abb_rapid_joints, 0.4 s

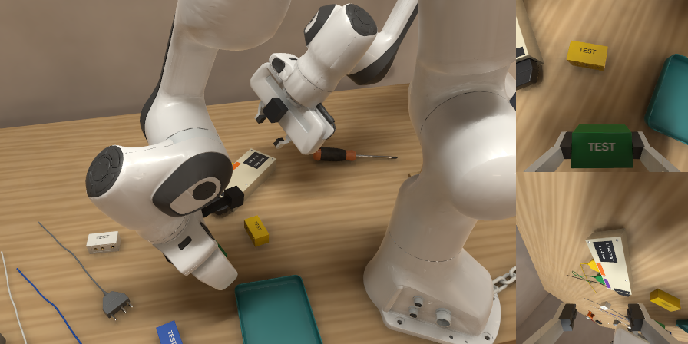R joints 67 31 -9 112 -54 19 38, 403 221 135, 50 20 -85, -84 37 -41, 56. L joints -26 14 -2 149 25 43 14, 376 493 53, -21 -42 -88, -89 45 0, 55. Camera 82 852 631, 37 -66 -66, -87 -48 0
T_ROB_R: MoveAbsJ [67.3,31.2,-8.8,111.8,-53.6,18.8,38.2], vmax, fine, tool0;
T_ROB_R: g_MoveTo 56.0;
T_ROB_L: MoveAbsJ [-25.9,14.2,-1.7,149.1,24.5,42.6,13.6], vmax, fine, tool0;
T_ROB_L: g_MoveTo 54.8;

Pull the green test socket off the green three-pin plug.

T_ROB_R: MoveAbsJ [67.2,31.2,-8.8,111.8,-53.5,18.9,38.1], vmax, fine, tool0;
T_ROB_L: MoveAbsJ [-28.9,22.8,-5.4,137.7,16.7,47.4,7.0], vmax, fine, tool0;
T_ROB_L: g_MoveTo 44.1;
